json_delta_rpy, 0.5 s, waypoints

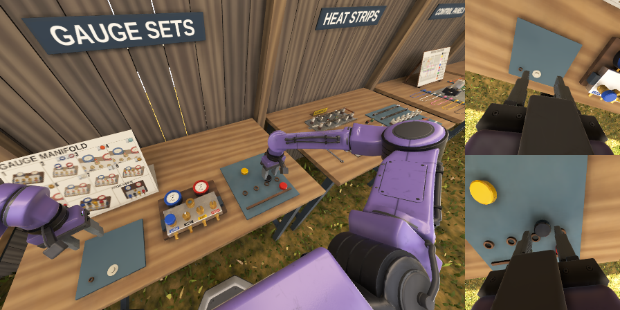R 470 -375 43, 0 0 -100, 3 -100 0, 46. L 427 305 143, 0 0 -100, 19 -98 0, 50. Base. Camera 124 -32 644, 64 -28 -72, -40 -92 0

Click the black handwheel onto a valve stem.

{"right": {"position": {"x": 0.0, "y": 0.4, "z": -21.3}, "rotation": {"roll": 0.0, "pitch": -0.1, "yaw": 0.0}}, "left": {"position": {"x": 0.0, "y": -0.1, "z": 0.0}}}
